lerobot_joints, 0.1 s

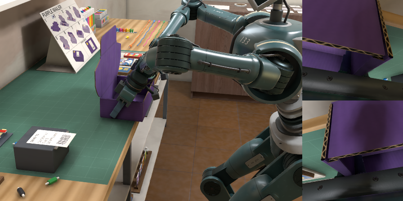R joints 105 30 -116 108 -118 64 -92, 527 -108 25, 53 -1 -85, 1 100 -1, 9. L joints 108 30 -121 107 -115 59 -92, 534 117 24, 52 1 -85, -1 100 0, 9. Torso joints 291. Base. Camera 233 1296 615, 13 -90 -41, -99 -16 3
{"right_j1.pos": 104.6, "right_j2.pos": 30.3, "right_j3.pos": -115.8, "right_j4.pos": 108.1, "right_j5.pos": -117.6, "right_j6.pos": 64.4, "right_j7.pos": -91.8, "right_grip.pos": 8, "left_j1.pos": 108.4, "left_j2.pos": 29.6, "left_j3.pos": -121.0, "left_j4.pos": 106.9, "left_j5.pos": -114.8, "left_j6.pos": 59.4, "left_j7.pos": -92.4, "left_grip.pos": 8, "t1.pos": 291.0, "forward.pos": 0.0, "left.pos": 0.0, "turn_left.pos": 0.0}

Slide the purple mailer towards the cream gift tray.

{"right_j1.pos": 104.4, "right_j2.pos": 29.0, "right_j3.pos": -114.8, "right_j4.pos": 103.1, "right_j5.pos": -115.0, "right_j6.pos": 63.0, "right_j7.pos": -95.8, "right_grip.pos": 6, "left_j1.pos": 108.2, "left_j2.pos": 28.1, "left_j3.pos": -120.2, "left_j4.pos": 101.8, "left_j5.pos": -112.5, "left_j6.pos": 58.9, "left_j7.pos": -96.0, "left_grip.pos": 6, "t1.pos": 291.0, "forward.pos": 0.0, "left.pos": 0.0, "turn_left.pos": 0.0}
